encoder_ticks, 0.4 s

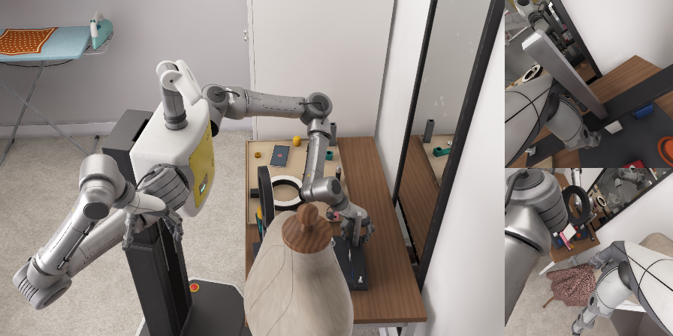R joints 125 147 -66 125 -46 113 158, 129 -428 570, -3 -22 -97, 76 63 -17, 104, tips 9 -10 133, 25 112 135, 7 113 135, -11 113 131. L joints 67 41 -93 112 28 -76 113, 622 65 125, 0 -9 -100, -98 -19 1, 47, tips 13 -19 134, 26 -82 136, 7 -82 135, -11 -44 71. Torso joints 795. Base. Camera 588 -1190 1515, -19 73 -65, 98 22 -4
3465,3716,1296,3475,1520,3334,3846,104,9,-10,133,25,112,135,7,113,135,-11,113,131,2812,2516,994,3321,2371,1187,3338,47,13,-19,134,26,-82,136,7,-82,135,-11,-44,71,795,0,0,2048

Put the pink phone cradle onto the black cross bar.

3465,3716,1298,3474,1520,3334,3847,104,9,-10,133,25,112,135,7,113,135,-11,113,131,2842,2583,1013,3382,2411,1185,3317,47,14,-19,134,25,-82,136,7,-82,135,-11,-44,72,795,0,0,2048
